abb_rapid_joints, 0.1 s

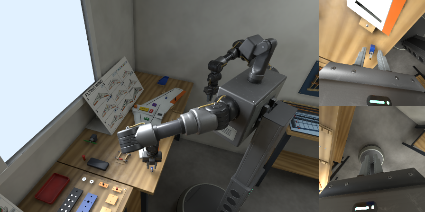R joints 95 43 -118 126 -68 -12 11, 402 -286 171, 0 0 -100, -37 -93 0, 12. L joints 74 62 -123 118 -49 -28 -84, 319 398 41, 0 0 -100, -68 -74 0, 33. Torso joints 915. Base. Camera -220 922 1116, 54 -56 -62, -70 -72 4
T_ROB_R: MoveAbsJ [94.5,42.8,-118.0,125.8,-67.5,-11.6,11.4], vmax, fine, tool0;
T_ROB_R: g_MoveTo 11.7;
T_ROB_L: MoveAbsJ [73.8,61.8,-122.8,118.1,-49.1,-27.5,-84.2], vmax, fine, tool0;
T_ROB_L: g_MoveTo 32.7;
Set_torso [914.6];
Set_base [0.0,0.0,0.0];

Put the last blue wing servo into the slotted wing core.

T_ROB_L: MoveAbsJ [72.3,61.3,-122.8,116.8,-47.6,-27.8,-85.3], vmax, fine, tool0;
Set_base [-0.1,0.0,0.0];
